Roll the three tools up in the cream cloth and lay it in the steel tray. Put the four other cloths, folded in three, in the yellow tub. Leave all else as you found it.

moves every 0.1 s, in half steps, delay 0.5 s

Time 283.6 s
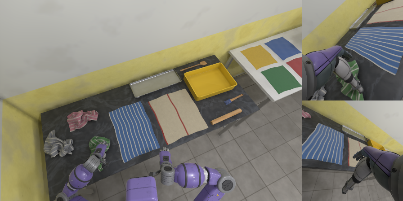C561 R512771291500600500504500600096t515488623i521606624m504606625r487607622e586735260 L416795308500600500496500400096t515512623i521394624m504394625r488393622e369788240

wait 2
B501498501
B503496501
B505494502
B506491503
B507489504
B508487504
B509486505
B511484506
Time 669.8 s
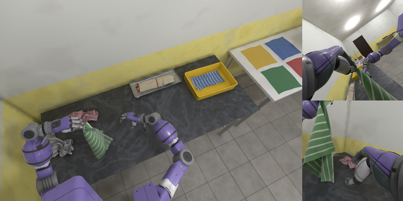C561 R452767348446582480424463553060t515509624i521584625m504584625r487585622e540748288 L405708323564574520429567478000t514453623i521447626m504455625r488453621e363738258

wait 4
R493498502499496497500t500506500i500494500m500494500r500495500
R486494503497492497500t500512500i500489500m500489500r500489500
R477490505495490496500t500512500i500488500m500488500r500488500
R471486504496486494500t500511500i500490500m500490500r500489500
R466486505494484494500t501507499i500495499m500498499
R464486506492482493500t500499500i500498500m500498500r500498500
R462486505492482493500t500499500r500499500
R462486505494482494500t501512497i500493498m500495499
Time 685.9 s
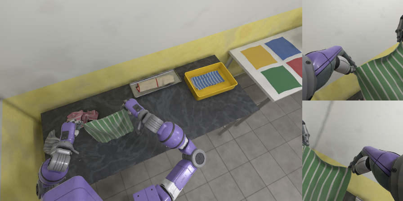C561 R457706349445576534456438565000t514553620i522552626m503548626r488547622e550726287 L401706326507577563514562423000t514453623i522447626m504454625r488453621e360743254

hold
hold
hold
hold
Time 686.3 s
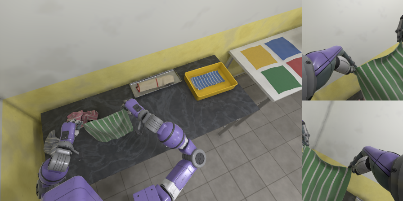C561 R457706349445576534456438565000t514553620i522552626m503548626r488547622e550726287 L401706326507577563514562423000t514453623i522447626m504454625r488453621e360743254

B500498500
B500495500
B501492500
B501490500
B501488500
B501485500
B502482500
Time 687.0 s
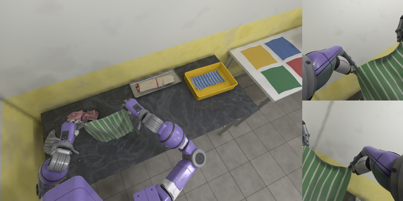C561 R458706350445576534456438565000t514553620i522552626m503548626r488547622e551726287 L402706327507577563514562423000t514453623i522447626m504454625r488453621e361743255

B502480500
B502478500
B502476500
B502473501
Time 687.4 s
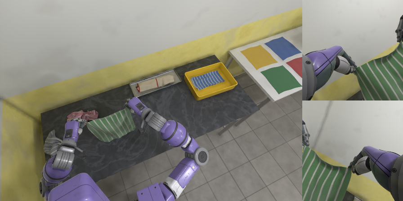C561 R462706352445576534456438565000t514553620i522552626m503548626r488547622e556726289 L406706329507577563514562423000t514453623i522447626m504454625r488453621e366743257

B503471501
B503470500
B503468500
B503466500
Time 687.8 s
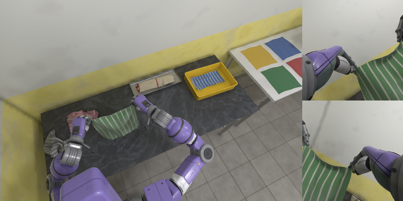C561 R471706356445576534456438565000t514553620i522552626m503548626r488547622e564726294 L415706333507577563514562423000t514453623i522447626m504454625r488453621e374743261

B503465500
B503464500
B503463500
B503461501
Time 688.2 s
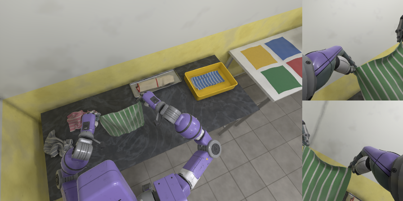C561 R482706362445576534456438565000t514553620i522552626m503548626r488547622e576726300 L426707339507577563514562423000t514453623i522447626m504454625r488453621e385743267

B503461501
B504461500
B504460500
B504459500
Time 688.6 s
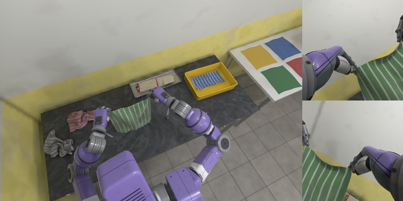C561 R496706369445576534456438565000t514553620i522552626m503548626r488547622e590726307 L440706346507577563514562423000t514453623i522447626m504454625r488453621e399743274

B503459500
B503460500
B504460501
B504460501
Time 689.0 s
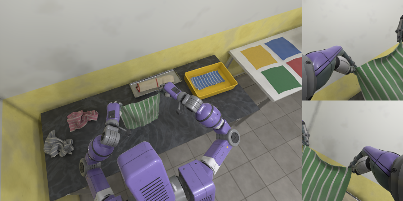C561 R511706377445576534456438565000t514553620i522552626m503548626r488547622e604726315 L455706354506577563514562423000t514453623i522447626m504454625r488453621e414743282

B504460500
B503462500
B503463500
B503464500
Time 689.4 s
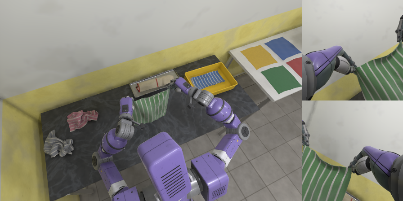C561 R527706385445576534456438565000t514553620i522552626m503548626r488547622e620726323 L471706362506577563514562423000t514453623i522447626m504454625r488453621e430743290

B503465500
B503465500
B503467501
B503470501
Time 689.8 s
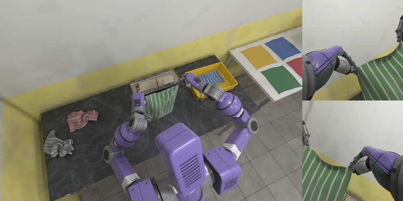C561 R542706393445576534456438565000t514553620i522552626m503548626r488547622e635726330 L486706370506577563514562423000t514453623i522447626m504454625r488453621e445743297

B503471500
B502474500
B502476500
B502478500
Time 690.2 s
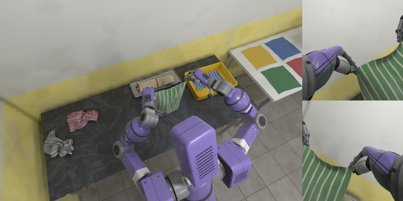C561 R555706400444576534456438565000t514553620i522552626m503548626r488547622e648726337 L499706376506577563514562423000t514453623i522447626m504454625r488453621e458743304

B502480500
B501483500
B501486500
B501487500
